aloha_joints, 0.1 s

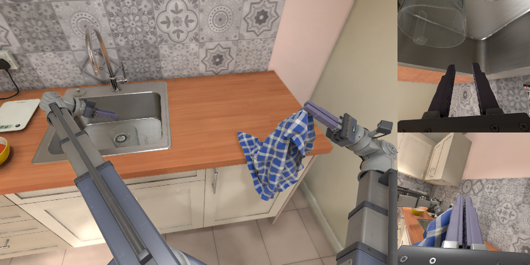R joints -4 84 88 115 -100 83, 565 76 1211, -23 88 42, 97 17 19, 2. L joints 77 134 134 50 -92 -84, 377 771 956, 73 -21 -65, 18 98 -11, 29. Torso joints 621. Camera 25 49 1573, 56 41 -72, 59 -81 0
[1.341, 0.134, 0.134, 0.868, -1.608, -1.459, 0.37, -0.064, 0.084, 0.088, 2.015, -1.749, 1.444, 0.03, 0.621]

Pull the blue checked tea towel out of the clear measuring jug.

[1.336, 0.134, 0.134, 0.851, -1.604, -1.456, 0.37, -0.062, 0.085, 0.088, 2.002, -1.751, 1.442, 0.00, 0.648]
